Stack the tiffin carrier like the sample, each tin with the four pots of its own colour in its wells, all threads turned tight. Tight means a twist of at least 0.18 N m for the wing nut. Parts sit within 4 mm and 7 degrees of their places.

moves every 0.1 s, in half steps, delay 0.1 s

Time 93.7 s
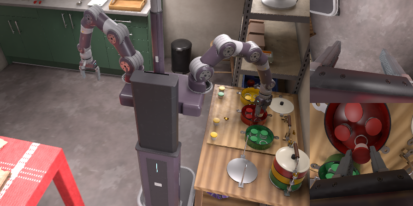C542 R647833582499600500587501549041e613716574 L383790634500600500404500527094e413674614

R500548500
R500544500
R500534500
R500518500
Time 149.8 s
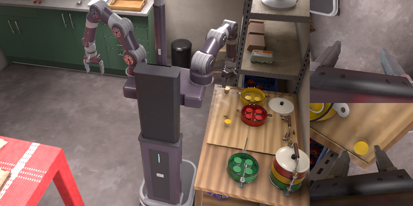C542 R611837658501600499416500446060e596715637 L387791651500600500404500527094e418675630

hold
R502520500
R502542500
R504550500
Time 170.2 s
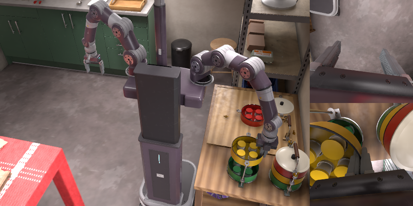C542 R622815487498600501597502475006e598701519 L387790650500600500404499527094e418675630

hold
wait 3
R500498506
hold
R500496504
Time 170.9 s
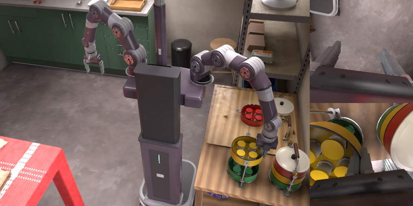C542 R621815488498600501597502475006e598701519 L387790650500600500404499527094e418675630

hold
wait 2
R500498502
R500500500
R500502500
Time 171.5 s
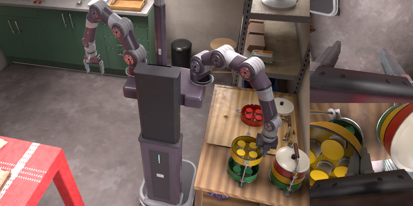C542 R622815488498600501597502475006e598701519 L387790650500600500404499527094e418675630

R498506502
R498508504
R500506502
R500506502
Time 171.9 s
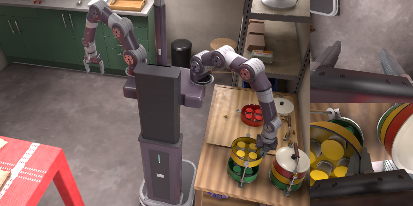C542 R621818488498600501597502475006e598703518 L387790650500600500404499527094e418675630

R500506502
R498506504
R498506504
R498508502
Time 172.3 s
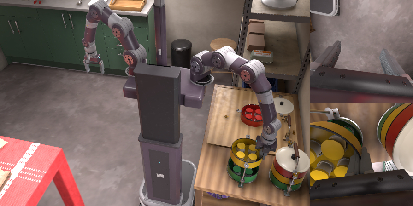C542 R622819487498600501597502475006e598704518 L387790650500600500404499527094e418675630

R500506502
R500502502
hold
hold
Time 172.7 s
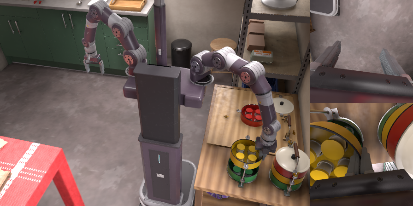C542 R621821487498600501597502475006e599706517 L387790650500600500404499527094e418675630

hold
R500522502
R500550502
R500558502
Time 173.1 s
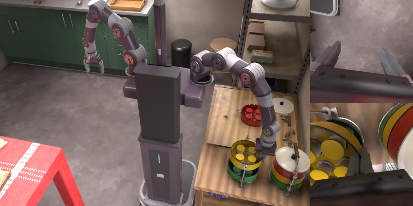C542 R621827487498600501597502475006e600711516 L387790651500600500404500527094e418675630

R500550502500500502500
R498538504
R498524504
R498510504
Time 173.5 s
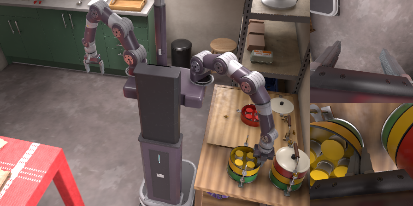C542 R621836487498600501597502475006e600718515 L387790650500600500404499527094e418675630

hold
R500496502
hold
R500498502500500500518
hold
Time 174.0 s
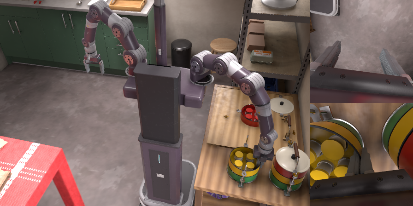C542 R621837487498600501597502475006e601720515 L387790650500600500404499527094e418675630

hold
hold
R500494502
R500466502
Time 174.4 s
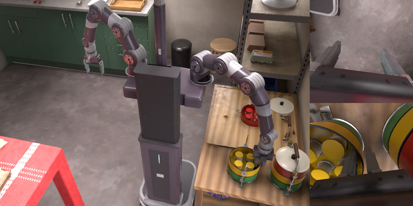C542 R621837488498600501597502475024e600719515 L387790650500600500404499527094e418675630

R502432504
R504408522500492500500
R509402547500484500500
R514442583500472502500
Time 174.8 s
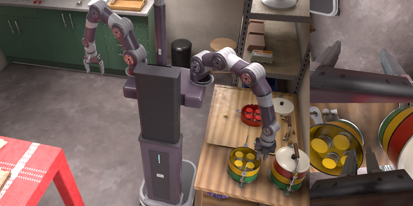C542 R622822490498600500598502479024e600708518 L387790650500600500404499527094e418675630

R522488614502460502500
R525514630502454500500
R526520634502452500500
R526522634502452500500
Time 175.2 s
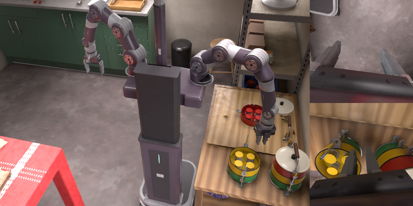C542 R627819514498600500600502508024e605698530 L387790651500600500404499527094e418675630

R524522634502452498500
R522522632502454498500
R522522634502454500500
R524522632502452500500
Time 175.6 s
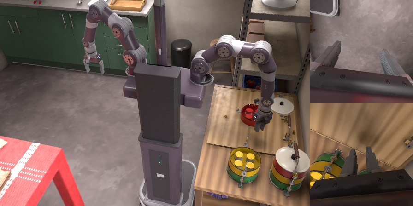C542 R632824542498600499591502542024e615699547 L387790651500600500404499527094e418675630

R524522634502452498500
R522522634502454498500
R522522632502454498500
R522522632502452500500
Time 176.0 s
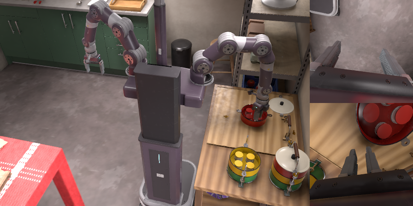C542 R638828570499600499571502570024e621703569 L387790651499600500404499527094e418675630

R524522634504452500500
R522520632504454498500
R519520624502456498500
R517516601502464498500
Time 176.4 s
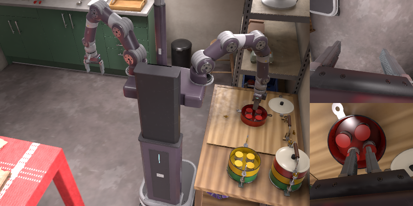C542 R644834600499600499539501592024e622710595 L387790651499600500404499527094e418675630

R511512573502474500500
R507504541502484500500
hold
R500500500
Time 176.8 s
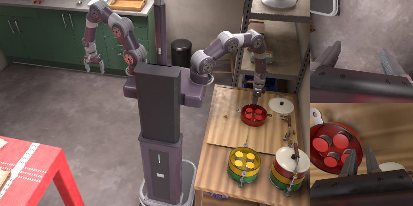C542 R646835610499600499527501596024e621713601 L387790651500600500404499527094e418675630

hold
R500504498
R502530496
R505556492
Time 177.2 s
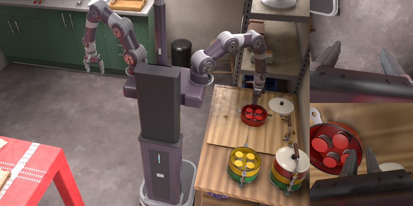C542 R646838610499600499527501596024e622716601 L387790651500600500404500527094e418675630

R505566492
R502560496
R500536500e508532503 Le502500500
R498512500
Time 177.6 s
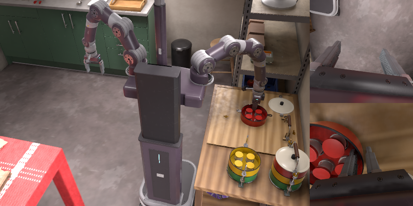C542 R647850609499600499527501596024e624728601 L388790651500600500404499527094e418675630

hold
hold
hold
hold
R500498496
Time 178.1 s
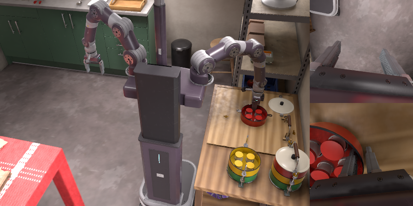C542 R647850609499600499527501596024e624728601 L387790651500600500404500527094e418675630

hold
hold
R498500498
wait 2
R500498500502500500476
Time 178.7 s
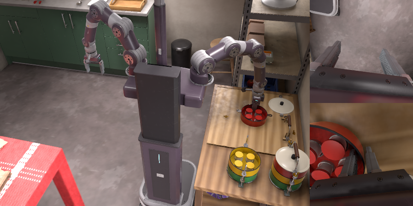C542 R647850609499600499527501596024e624728601 L387790651500600500404500527094e418675630

hold
hold
hold
R500482498
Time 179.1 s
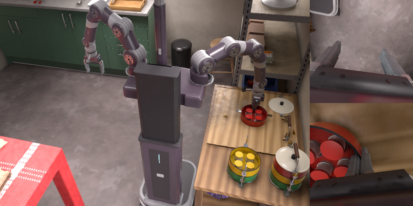C542 R647850609499600500527500596006e624727601 L387790651500600500404499527094e418675630

R500450498
R500418498
R498396498498500500500
R498386498
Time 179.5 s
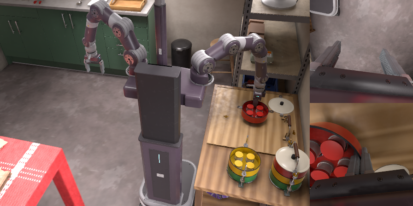C542 R647838609500600501527499596006e624718600 L388790651499600500404499527094e418675630

R498386498
R497390488498504502500
R492400467498512502500
R488420439500524502500
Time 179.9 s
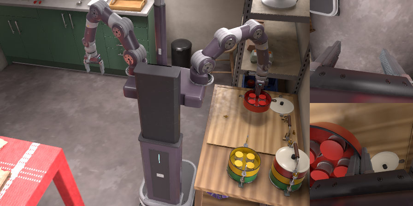C542 R646812606500600500531500595006e616693596 L388790651499600500404499527094e418675630

R482452410500534502500
R478474394498540500500
R474484390496542502500
R476486390496542502500
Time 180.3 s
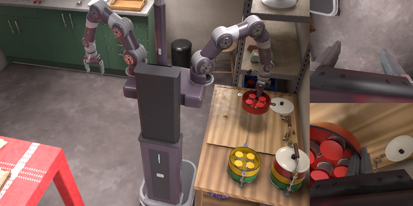C542 R642806588500600501553499585006e614685585 L387790651500600500404499527094e418675630

R476486390498542502500
R474486390498544502500
R474486390496542502500
R474486390496542502500
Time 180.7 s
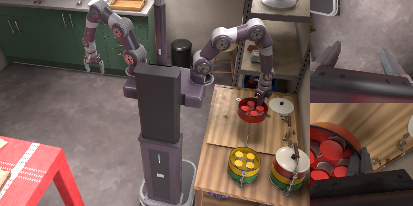C542 R637803565500600501577499564006e611682570 L387790651500600500404499527094e418675630

R476486390498542502500
R476488390498542502500
R474486390498544502500
R474486390496544502500
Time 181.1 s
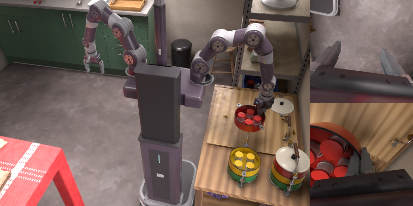C542 R630801539500600501594499533006e605680551 L387790651500600500404500527094e418675630

R474486392496542502500
R474486392498542502500
R476486392498542502500
R476486390498542502500
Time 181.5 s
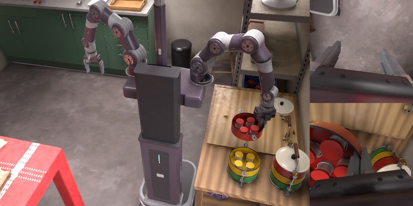C542 R625799519501600501600499506006e600680541 L387790651500600500404500527094e418675630

R474486392498544502500
R479494408498538502500
R485512433498526502500
R491518461498516502500
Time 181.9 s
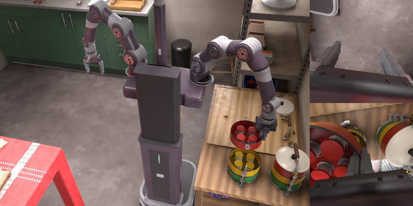C542 R621798498501600501597500478006e594683529 L387790650500600500404500527094e418675630

R495508486
R498498498
hold
hold
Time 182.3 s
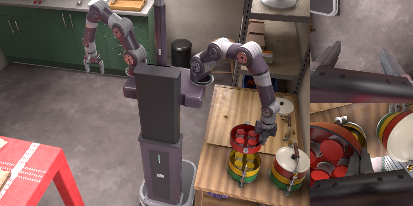C542 R620800495500600500596499473006e594686526 L387790651500600500404499527094e418675630

hold
R500498502
R500498504500500504500
hold
R500496504
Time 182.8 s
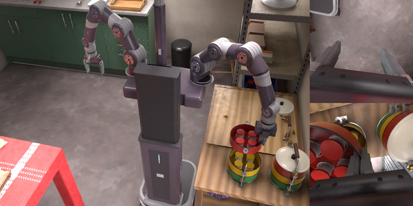C542 R620800495500600500596500473006e594686526 L387790650500600500404499527094e418675630

hold
hold
R506504478502500502500
R511516457504500502500
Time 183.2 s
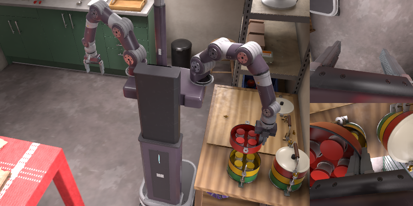C542 R620800494499600500596501473006e594686526 L387790651500600500404499527094e418675630

R511536463
R505554480
R500556494
R498548502
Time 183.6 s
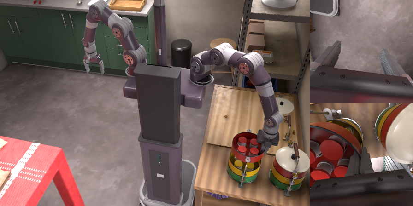C542 R622810487499600502596501473006e596695520 L387790650500600500404499527094e418675630

R498526504
hold
R500496502
hold
hold
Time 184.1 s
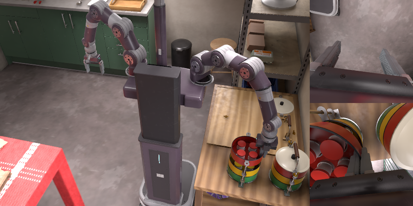C542 R622815487499600501596501473006e597701518 L387790650500600500404499527094e418675630

R500498504
R500500504
R500504504
R500506502
R500508502
